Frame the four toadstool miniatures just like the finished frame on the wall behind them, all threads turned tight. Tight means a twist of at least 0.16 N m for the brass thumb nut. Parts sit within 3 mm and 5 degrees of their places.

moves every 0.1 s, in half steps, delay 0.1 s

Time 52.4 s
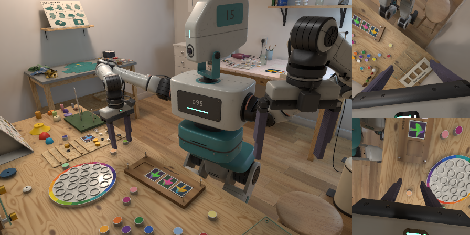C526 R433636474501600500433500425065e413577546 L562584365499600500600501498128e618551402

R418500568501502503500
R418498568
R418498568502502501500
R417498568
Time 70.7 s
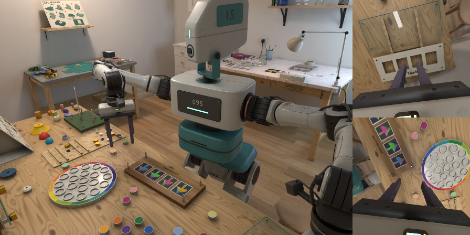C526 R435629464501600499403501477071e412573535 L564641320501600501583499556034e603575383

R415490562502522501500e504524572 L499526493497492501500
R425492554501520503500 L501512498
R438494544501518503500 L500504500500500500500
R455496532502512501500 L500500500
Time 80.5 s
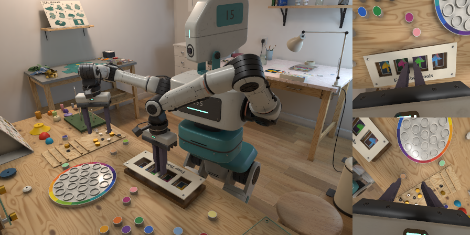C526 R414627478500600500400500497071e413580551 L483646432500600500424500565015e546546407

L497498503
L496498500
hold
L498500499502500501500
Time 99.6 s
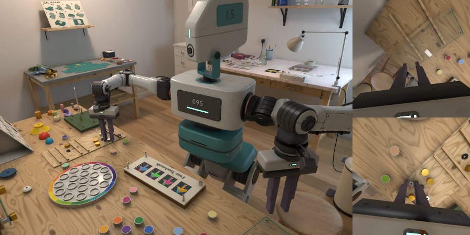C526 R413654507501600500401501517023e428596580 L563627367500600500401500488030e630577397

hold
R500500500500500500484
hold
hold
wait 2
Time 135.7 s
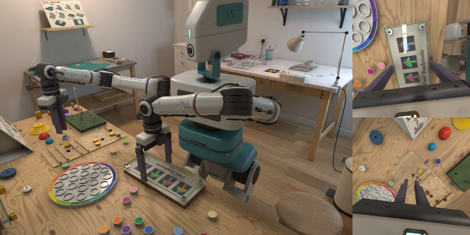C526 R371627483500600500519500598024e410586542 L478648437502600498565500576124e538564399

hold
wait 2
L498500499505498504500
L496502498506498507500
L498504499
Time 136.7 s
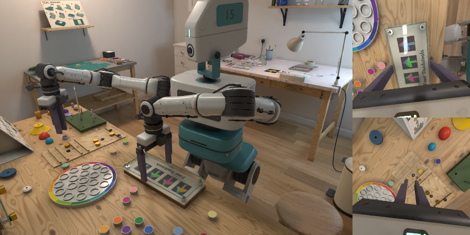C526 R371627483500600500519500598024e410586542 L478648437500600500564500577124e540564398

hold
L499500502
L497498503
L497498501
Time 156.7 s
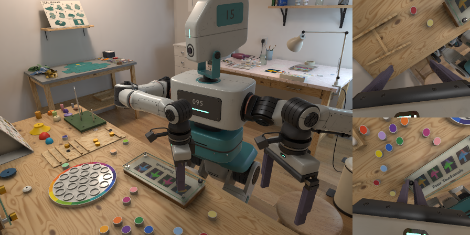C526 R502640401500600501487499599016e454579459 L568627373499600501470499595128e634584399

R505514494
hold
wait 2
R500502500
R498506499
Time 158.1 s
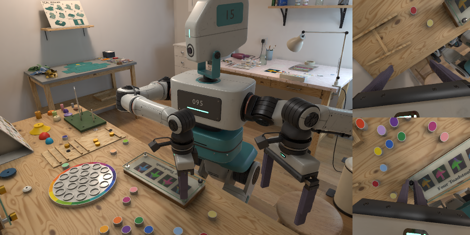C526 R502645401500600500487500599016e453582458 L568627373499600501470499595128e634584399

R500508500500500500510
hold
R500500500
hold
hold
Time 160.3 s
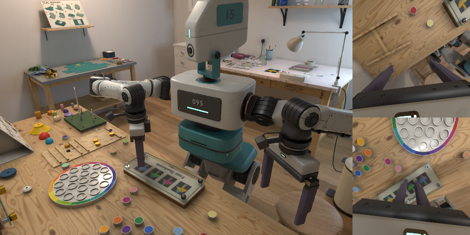C526 R460636438500600499487501599026e414581501 L568627373499600501470499595128e634584399

R427500574
R427500574
R428500575
R431500579
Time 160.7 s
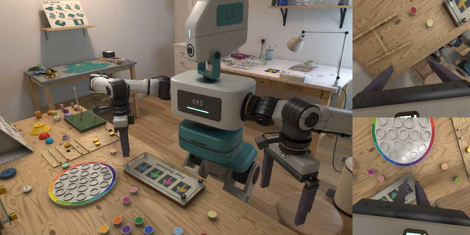C526 R441636456500600499486501599026e409584523 L568627373499600501470499595128e634584399

R432500581
R434500582
R438500584
R441500585
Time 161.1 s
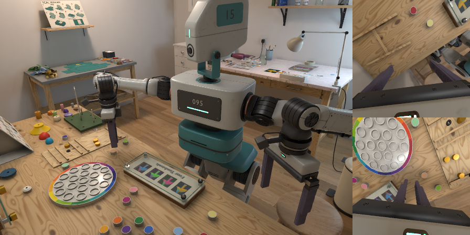C526 R428636472500600499486501599026e411589546 L568627373499600501470499595128e634584399

R446500590
R450500591
R455500594
R463500595
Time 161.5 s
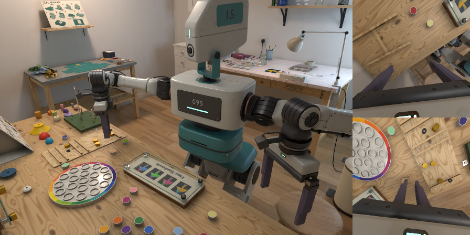C526 R415636495500600499486501599026e419593567 L568627373499600501470499595128e634584399

R472500599
R480502601e562522576
R487510602e569522571
R491518597e577510572
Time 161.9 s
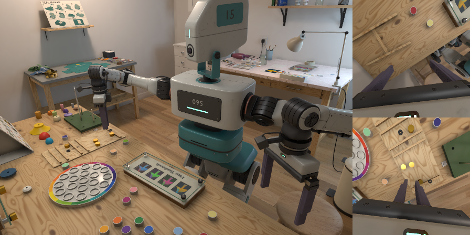C526 R411637518500600499486501599026e433597584 L568627373499600501470499595128e634584399

R495532579e574490560
R498544554e559482544
R496540529500498500500e539486525
R497530512
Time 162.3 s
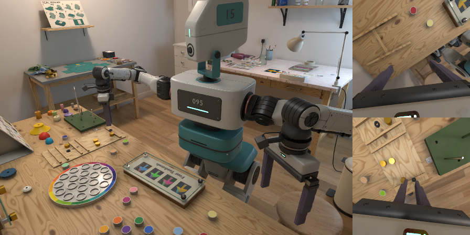C526 R410645531500600499485501599026e446595594 L568627373499600501470499595128e634584399

R499516502
hold
hold
R500506500
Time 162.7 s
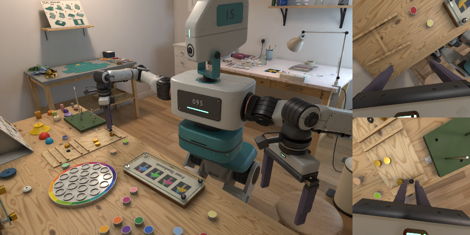C526 R409647531500600499485501599026e447595595 L568627373499600501470499595128e634584399

R502512501502500501500
R502516501
R501518498
R500514500
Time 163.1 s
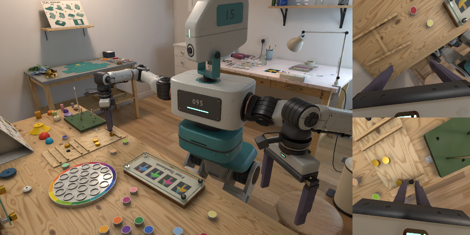C526 R410651531500600500485500599026e447594595 L568627373499600501470499595128e634584399

R500510500
R500506500
R500504500
hold
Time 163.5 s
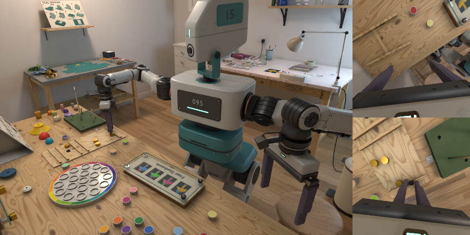C526 R410652531500600500485500599026e448594595 L568627373499600501470499595128e634584399

hold
R500500500500500500483
hold
hold
hold
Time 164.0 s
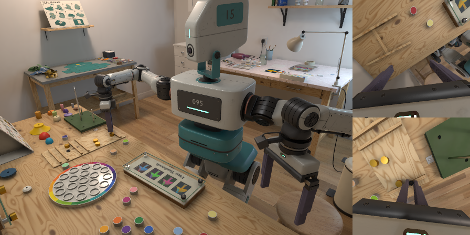C526 R410652531500600500485500599016e448594595 L568627373499600501470499595128e634584399

hold
hold
R500484500
R501466498
R502446486
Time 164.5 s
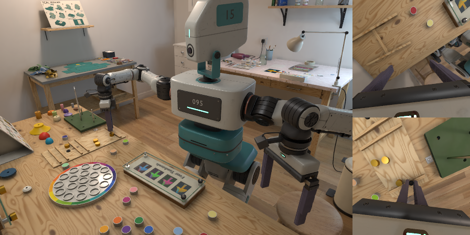C526 R410648531500600500485500599016e447594595 L568627373499600501470499595128e634584399

R508434468e468478479
R518444440e449472463
R525462417
R528482405
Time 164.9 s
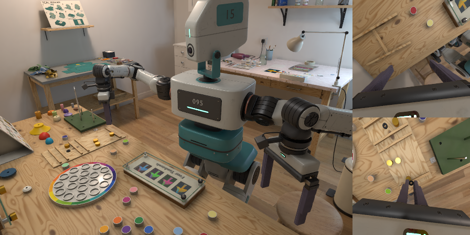C526 R413636519499600500485500599016e436591587 L568627373499600501470499595128e634584399

R531494402
R535500404
R539500405
R544500408
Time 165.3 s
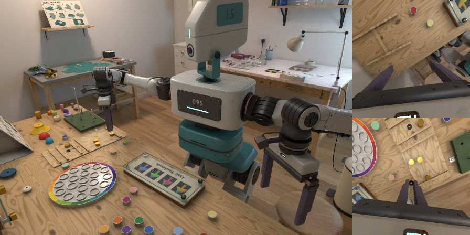C526 R421636497500600501485499599016e419594567 L568627373499600501470499595128e634584399

R551500411e453508402 Le498500499
R560500417
R568500423
R578502434e480484409 Le498500499
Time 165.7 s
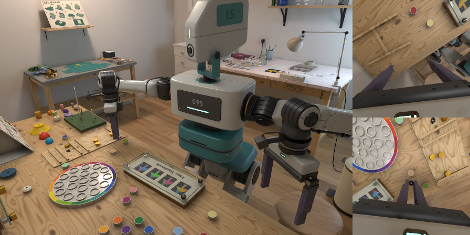C526 R434636479499600501485499599016e410595544 L568627373500600501470499595128e634584399

R584500446e488468420
R591500455e494464421
R591506464e501468421
R579514472
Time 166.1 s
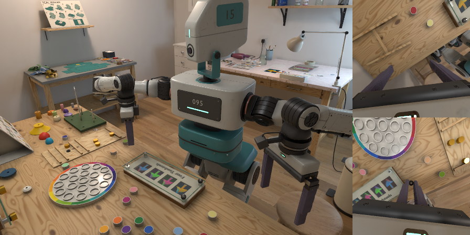C526 R454636468499600500485499599016e408588524 L568627373500600501470499595128e634584398

R563518478
R539522487
R518522495
R505514498
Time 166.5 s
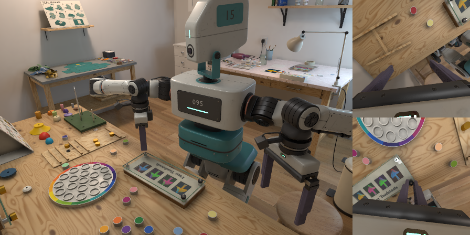C526 R463641465500600500485500599016e409588515 L568627373499600501470499595128e634584398

hold
hold
hold
R500504500
R500508500
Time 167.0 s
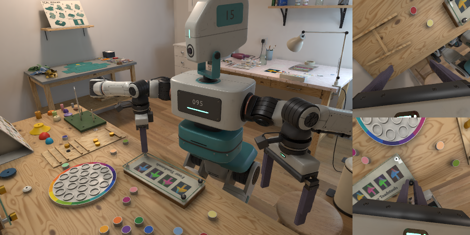C526 R463642465500600500485500599016e409589515 L568627373499600501470499595128e634584399

R499510502
R499510502
R500510500
R501508498
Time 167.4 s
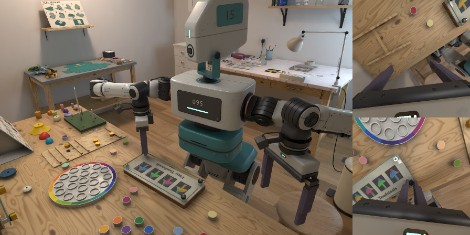C526 R463644465500600500485500599016e409590515 L568627373499600501470499595128e634584399

R500508500
R500512500
R500512500
R500510500500500500510
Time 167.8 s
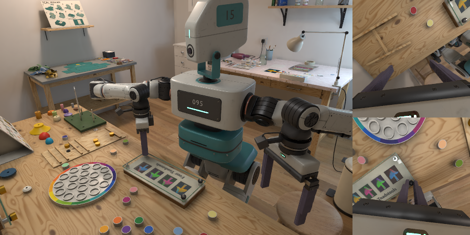C526 R463645465500600500485500599016e409591515 L568627373499600501470499595128e634584399

R500500500
hold
hold
hold
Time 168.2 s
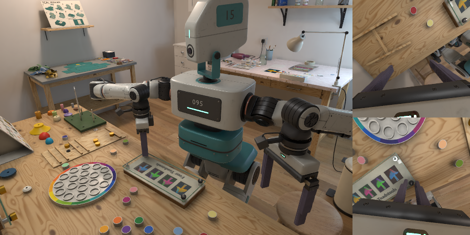C526 R463646465500600500485500599026e409591515 L568627373499600501470499595128e634584399

hold
hold
R500484500
R495468502
R471458506500498500500
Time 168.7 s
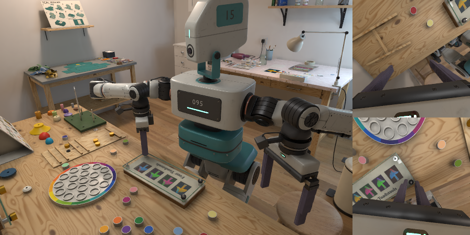C526 R463642465500600500485500599026e409589516 L568627373499600501470499595128e634584399

R444458512500496500500
R421472519500494500500
R404488522500494500500
R397496523500494500500
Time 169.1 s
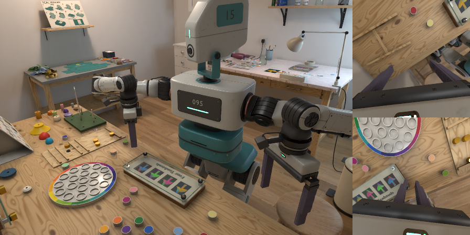C526 R447636469501600500481500598026e408590531 L568627373499600501470499595128e634584399

R397500523499494502500
R397500523501494503500
R397500523501494503500
R397502523502494501500
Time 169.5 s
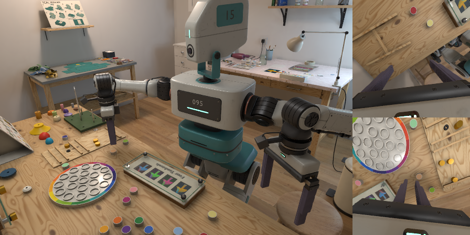C526 R424636474501600500477500597026e410593544 L568627373499600501470499595128e634584399

R397500523499494502500
R397500523499494502500
R397500523499494502500
R395500523501494503500e503492503
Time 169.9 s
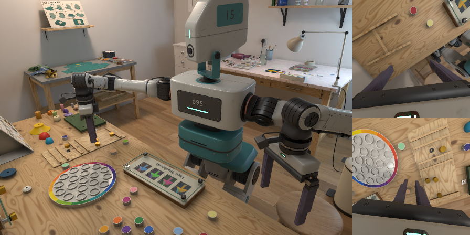C526 R401636480501600500472501596026e411594550 L568627373499600501470499595128e634584399

R395502523501494503500
R399510520499492502500
R406522519499492502500
R425538514
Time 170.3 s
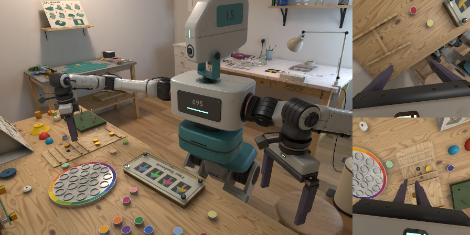C526 R376639485501600500467501594026e411593548 L568627373499600501470499595128e634584399

R449548510501496503500
R472542503
R489530500
R498516499499498502500
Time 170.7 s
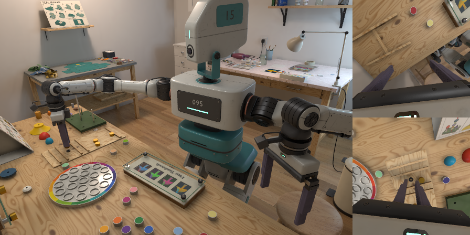C526 R371647486501600500466500594026e411595548 L568627373499600501470499595128e634584399

hold
hold
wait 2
R501508498
R501516498
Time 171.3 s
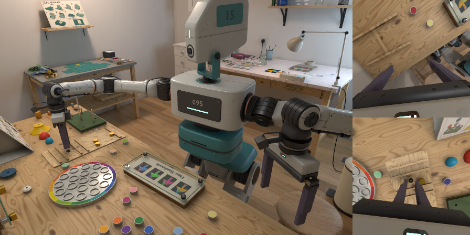C526 R371648486500600500465500594026e411596548 L568627373499600501470499595128e634584398

R501522498
R501522498
R500520500
R498514499
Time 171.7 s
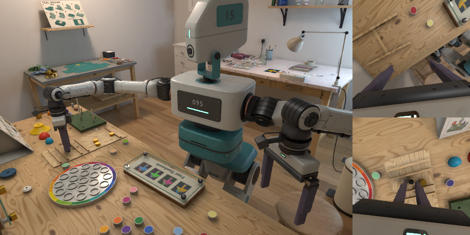C526 R371652486500600500465500594026e411597549 L568627373499600501470499595128e634584398

R500508500
R500504500
hold
hold
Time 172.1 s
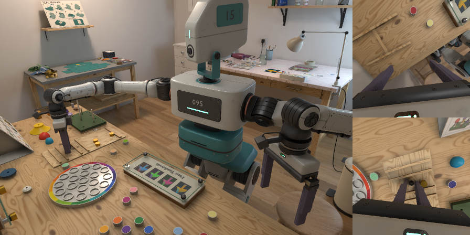C526 R371654486500600500465500594026e411597549 L568627373499600501470499595128e634584398

R500500500500500500483
hold
hold
hold
hold
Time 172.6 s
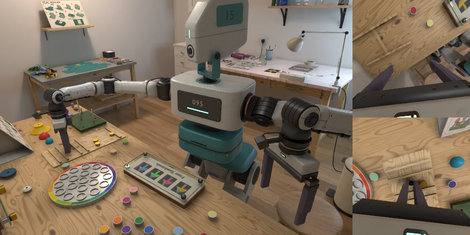C526 R371654486500600500465500594016e411597549 L568627373499600501470499595128e634584398

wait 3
R500484500
R503464499
R514438493500494500500
R529424485500486500500
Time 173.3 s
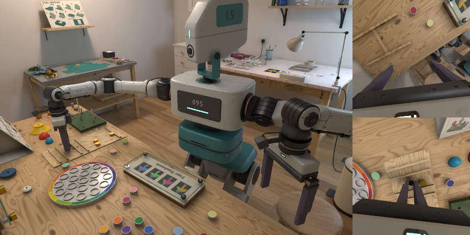C526 R372646485500600499463501593016e411595548 L567627373499600501470499595128e634584398

R555436470502484501500
R581458458502482501500
R592480452501482498500
R596494449499482497500
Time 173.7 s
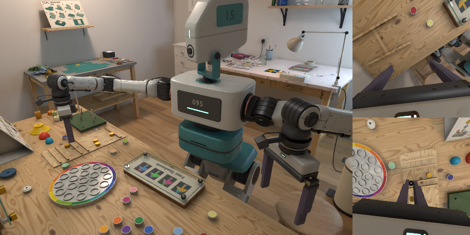C526 R385636478499600500452499588016e410593544 L568627373499600501470499595128e634584398

R598500448499482497500e496494476
R600500449501482498500
R598500448501482498500
R597502447499482497500
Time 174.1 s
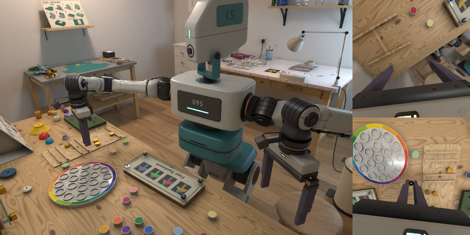C526 R407635467499600500441499581016e409592536 L568627373499600501470499595128e634584398

R597502447499482497500e497484444
R598500448498482499500e500474443
R598500450498482499500
R595504451501484498500
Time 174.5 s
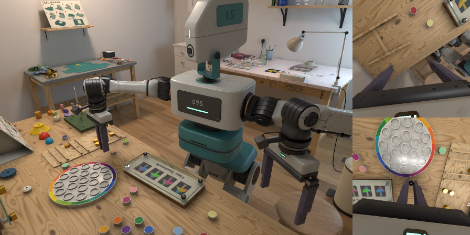C526 R429636456499600500430499571016e408589523 L568627373499600501470499595128e634584399

R582512456501486498500
R567518464498486499500
R543522478498490499500
R520522489498494499500
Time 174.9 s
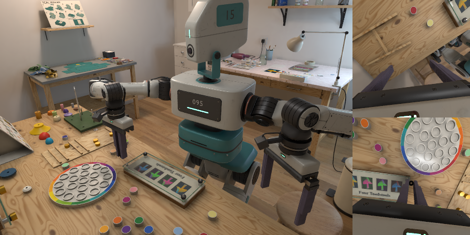C526 R446638447499600500422499563016e410589510 L568627373499600501470499595128e634584399

R506514496
hold
R500500500
hold
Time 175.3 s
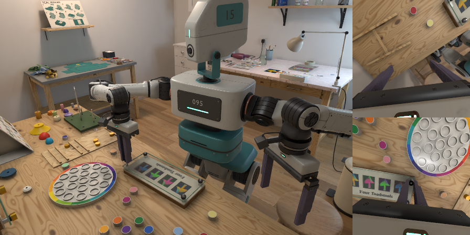C526 R448641446500600499422500562016e410590510 L568627373499600501470499595128e634584399

hold
R500504500
R498508499503500499500
R498508499
R500508500500500500500
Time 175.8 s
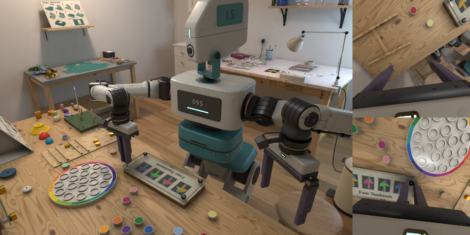C526 R447642446500600501422500562016e410591509 L568627373499600501470499595128e634584399

R500510500
R500510500
R500510500
R500512500
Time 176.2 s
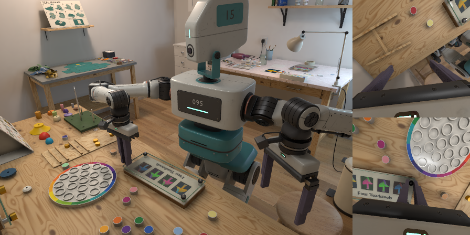C526 R448644446500600500422500562016e410591510 L568627373499600501470499595128e634584399

R500500500
hold
hold
hold
